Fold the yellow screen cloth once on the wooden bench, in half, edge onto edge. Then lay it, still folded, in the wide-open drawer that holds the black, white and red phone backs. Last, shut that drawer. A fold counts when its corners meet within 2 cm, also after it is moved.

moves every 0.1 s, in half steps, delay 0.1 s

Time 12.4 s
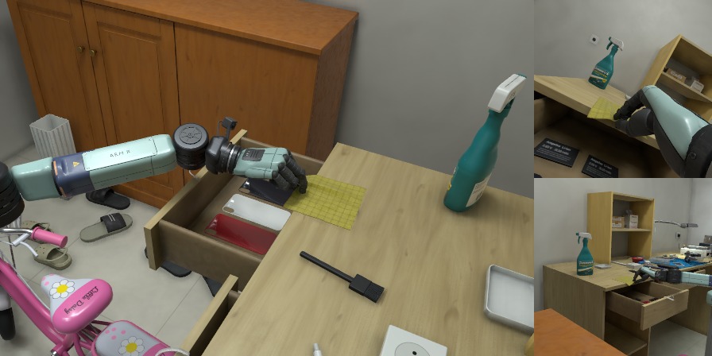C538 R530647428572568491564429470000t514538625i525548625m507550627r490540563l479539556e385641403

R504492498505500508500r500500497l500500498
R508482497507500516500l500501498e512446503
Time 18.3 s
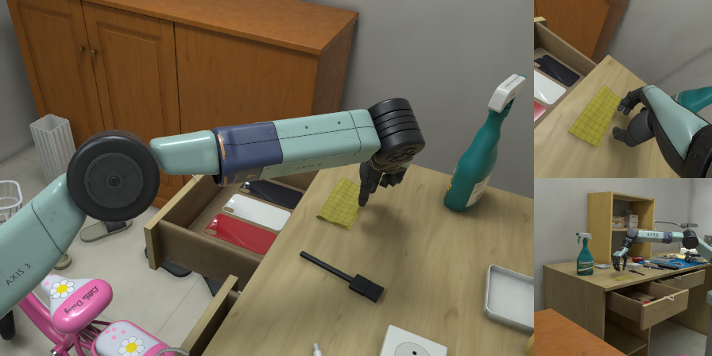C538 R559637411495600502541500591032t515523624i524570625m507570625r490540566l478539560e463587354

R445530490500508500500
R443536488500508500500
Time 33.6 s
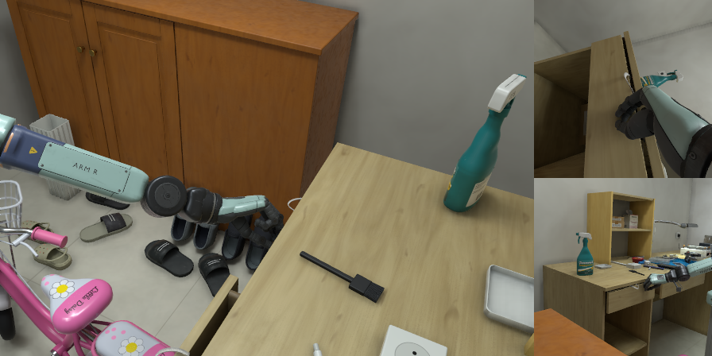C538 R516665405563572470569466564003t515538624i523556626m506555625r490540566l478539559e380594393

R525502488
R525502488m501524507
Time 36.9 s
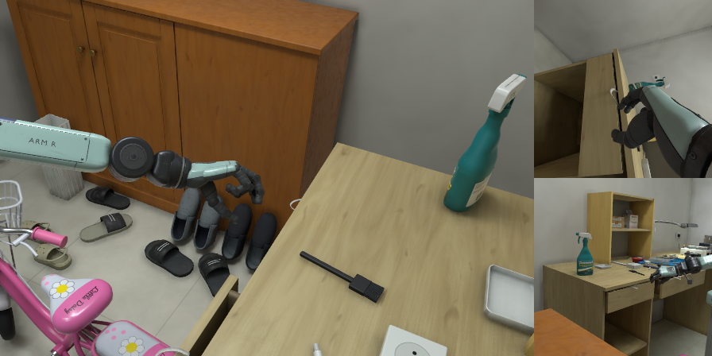C538 R502650412563572470569466564041t515519624i523575626m506575625r490540566l478539559e363591386

hold
hold
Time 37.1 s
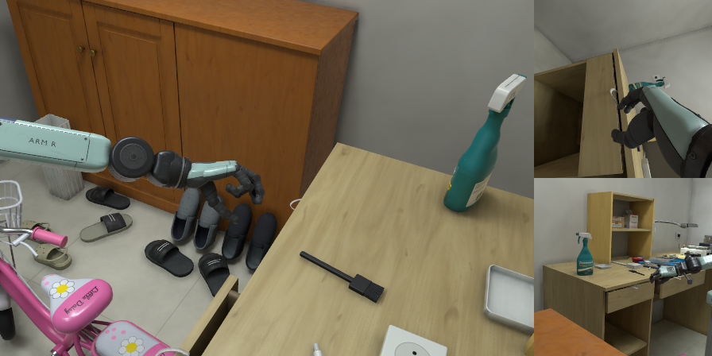C538 R502650412563572470569466564041t515519624i523575626m506575625r490540566l478539559e363591386

hold
hold
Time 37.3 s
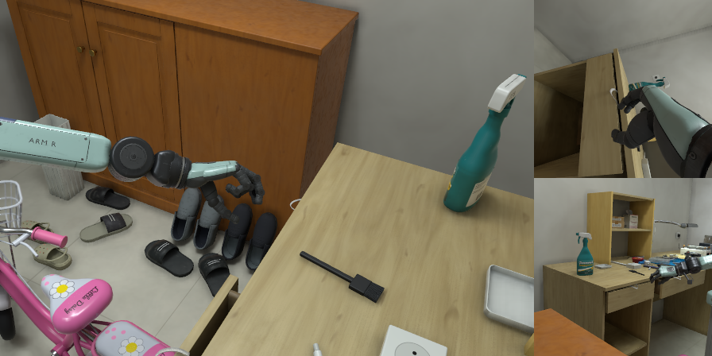C538 R502650412563572470569466564041t515519624i523575626m506575625r490540566l478539559e363591386

hold
hold
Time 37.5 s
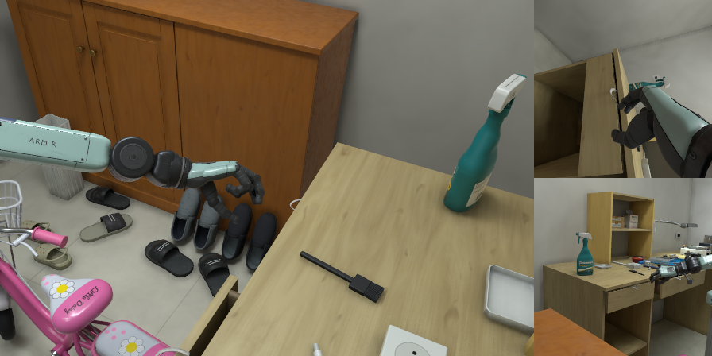C538 R502650412563572470569466564041t515519624i523575626m506575625r490540566l478539559e363591386

done
